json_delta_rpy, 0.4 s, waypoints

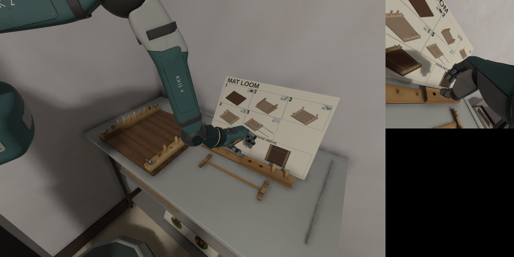R 654 -247 96, 43 -19 -88, 80 -36 47, 26, tips 15 26 124, 24 67 126, 6 67 125. Base. Camera 194 -486 526, 55 61 -57, 73 -69 -4

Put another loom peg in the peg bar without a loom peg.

{"arm": {"position": {"x": 36.5, "y": -108.7, "z": -17.6}, "rotation": {"roll": 8.5, "pitch": 18.5, "yaw": -5.4}, "thumb": {"thumb_x": 0.1, "thumb_y": 0.3, "thumb_z": 0.0}, "index": {"index_x": 0.0, "index_y": -0.5, "index_z": 0.0}, "middle": {"middle_x": 0.0, "middle_y": -0.5, "middle_z": 0.0}}, "base": {"forward": -0.1, "left": 0.0, "turn_left": 0.0}}
